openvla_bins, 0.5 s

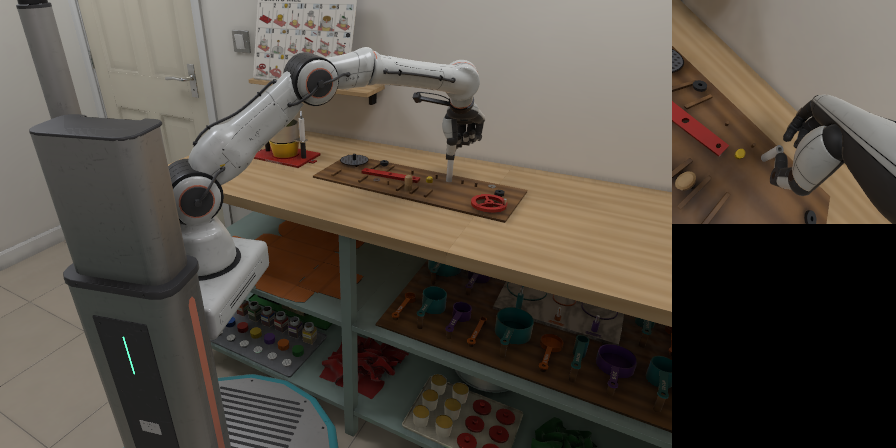R 350 -202 1498, 3 88 48, 35 -46 82, 13, tips 24 42 155, 25 91 157, 9 61 105, -14 57 94, -30 55 85. Base. Camera 1495, -3 -88 -48

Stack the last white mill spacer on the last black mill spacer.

128 148 139 128 128 128 24 128 128 128 128 128 128 128 128 128 128 128 128 128 128 128 128 128 128
